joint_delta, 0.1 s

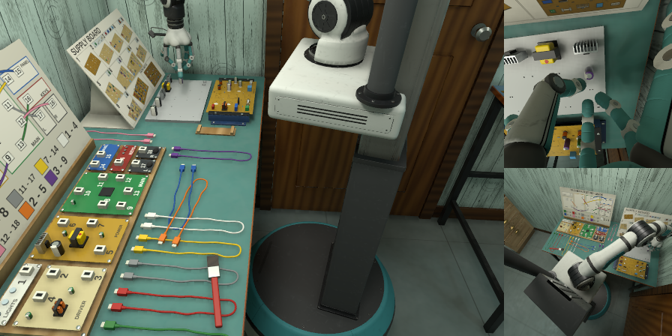R joints 27 63 64 0 53 108, 665 -301 864, -1 0 -100, -70 -72 0, 20, tips 0 -18 147, 112 -36 130, 11 15 146, -11 14 146, -109 -35 132. Torso joints 742. Base. Camera -31 914 1461, 24 -74 -62, -95 -32 1

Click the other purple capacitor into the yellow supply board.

R499528476501491497501t500500500i500500500m499499500r500500500l497499497 B500500500
